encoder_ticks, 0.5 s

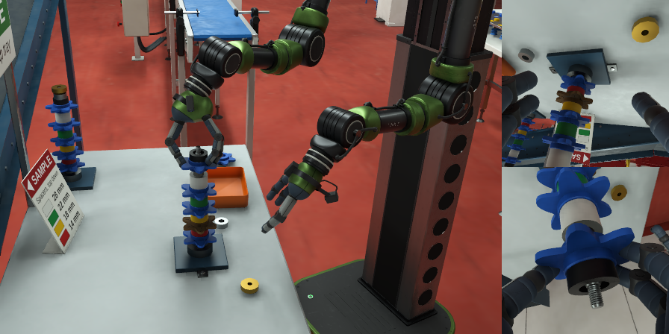R joints -25 26 78 -12 -60 -112, 672 95 252, 17 54 -82, -88 45 12, 45, tips 0 -31 145, 12 35 147, -12 27 145. L joints 8 -5 103 -3 -53 -123, 555 226 163, 36 -44 -82, 65 75 -12, 83, tips 0 51 145, 12 -50 147, -12 -49 147. Torso joints 740. Base. Camera 1108 1103 809, -44 -77 -46, -88 48 3
1767,2341,2936,1914,1364,774,45,0,-31,145,12,35,147,-12,27,145,2141,1993,3220,2010,1443,644,83,0,51,145,12,-50,147,-12,-49,147,740,0,0,2048

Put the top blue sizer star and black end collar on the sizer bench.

1766,2371,3029,1925,1244,748,30,0,-15,140,12,18,143,-12,18,143,2141,1993,3219,2009,1443,644,83,0,51,146,12,-50,147,-12,-50,147,740,0,0,2048
